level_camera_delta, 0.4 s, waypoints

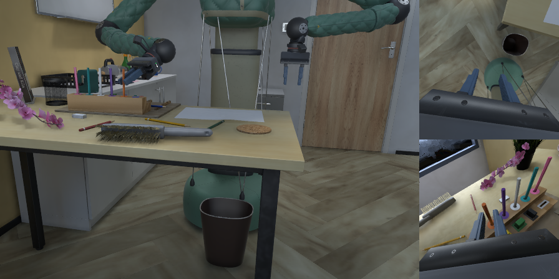R -281 104 1064, -54 48 -69, -78 3 63, 18. L 345 117 1316, 0 100 0, -98 0 18, 46. Base. Camera 958, 1 27 96, 100 -2 0

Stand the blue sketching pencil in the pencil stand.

R519496531501501485497 L500500500500500500500 B500500500
